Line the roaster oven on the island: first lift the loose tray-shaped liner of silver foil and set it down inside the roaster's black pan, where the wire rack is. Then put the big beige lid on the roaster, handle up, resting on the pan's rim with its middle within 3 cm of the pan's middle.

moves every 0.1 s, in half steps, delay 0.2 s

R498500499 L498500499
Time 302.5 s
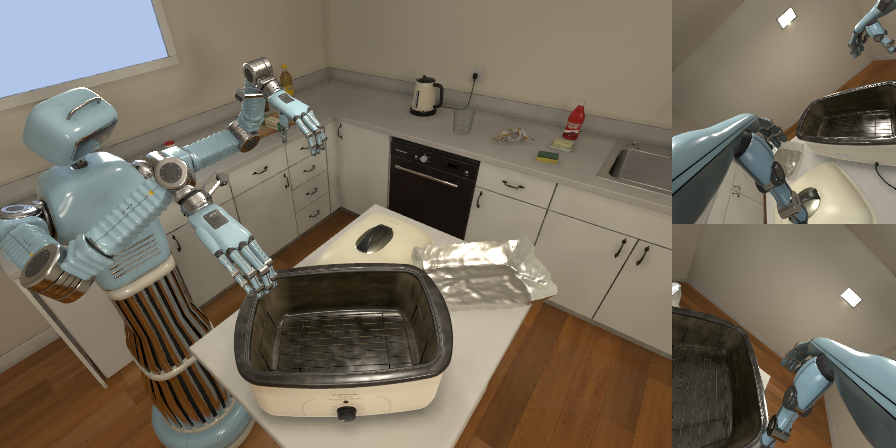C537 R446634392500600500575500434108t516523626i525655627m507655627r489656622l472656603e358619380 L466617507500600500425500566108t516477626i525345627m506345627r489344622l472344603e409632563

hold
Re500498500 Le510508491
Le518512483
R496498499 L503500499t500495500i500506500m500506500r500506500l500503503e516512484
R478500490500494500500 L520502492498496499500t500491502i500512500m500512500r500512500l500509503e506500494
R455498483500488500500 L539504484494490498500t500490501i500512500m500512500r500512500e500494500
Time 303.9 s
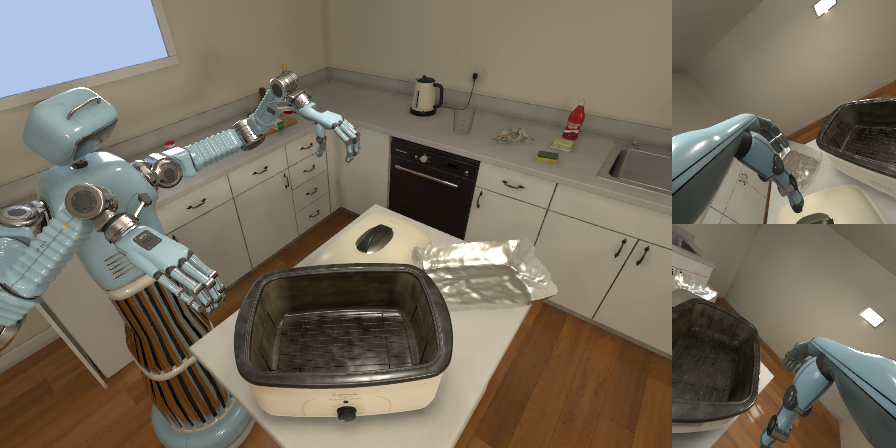C537 R413635378501600499592499461108t516523626i525655627m507655627r489656622l472656603e321630355 L497623495502599485411508545081t516460627i525363627m506363627r489364622l472361606e417626554

R410500466501474503500 L598518465483476494500t500499500i500501500m500501500
R422498469501478503500 L599516464483476494500t500501500i500497500
R435500474501482503500 L597516463485476495500t500503500
R448500478502486501500 L592516464487478494500
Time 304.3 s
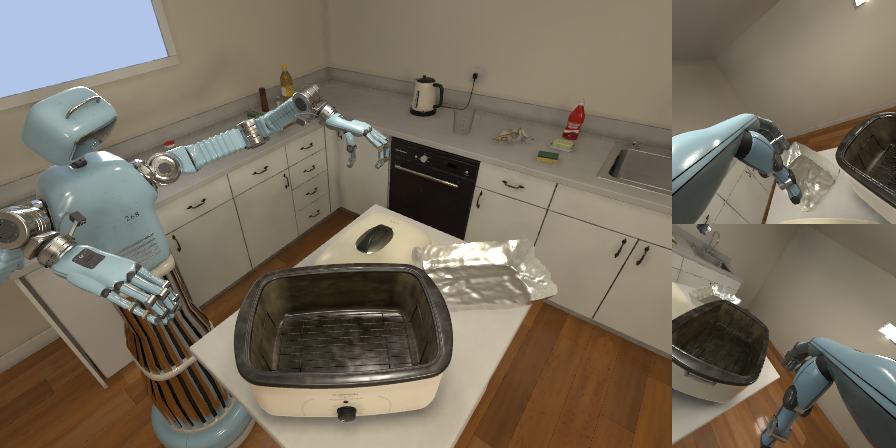C537 R392634371501600499598499481108t516523626i525655627m507655627r489656622l472656603e298634352 L519627486507597475405514528070t516455628i525369628m506367627r489364622l472361606e426626541

R470498488502492501500 L583516467489480494500
L573512472489480494500
R500500500 L562510479491484495500
L550510483493488496500
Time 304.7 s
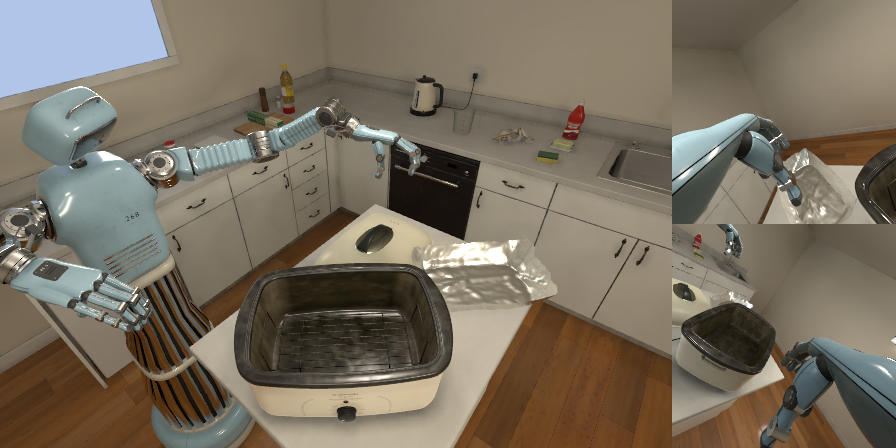C537 R383634367501600500599499489108t516523626i525655627m507655627r489656622l472656603e290636352 L538630478512594468402517512075t516457628i525366627m506365627r489364622l472361606e434628523

L527506490497492497500
L508500496
hold
hold
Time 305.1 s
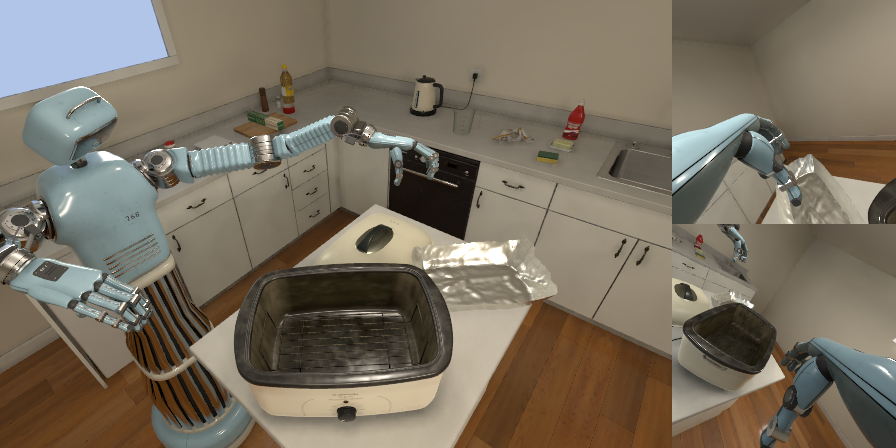C537 R384635367500600500599500489108t516523626i525655627m507655627r489656622l472656603e290635352 L547631475516592465402519504075t516457628i525366627m506365627r489364622l472361606e436626515

L500502500
R500504500e504508499 L500506500e501508498
R498514499e503514499 L500514500e501520496
R498524499e499522497 L500524500e502530494
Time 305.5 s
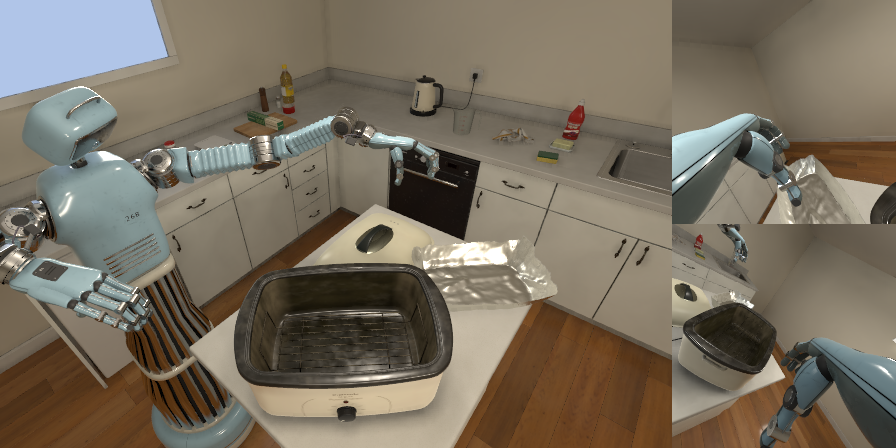C537 R384635367500600500599500489108t516523626i525655627m507655627r489656622l472656603e290636352 L547632475517592466402519503075t516457628i525366627m506365627r489364622l472361606e436627515

R501532498e499528497 L500532500e503538497
R500540500e499536497 L500538500e503546497
R500548500e499544497 L499548502e503556499
R500556500e496548499 L498556499e503560503
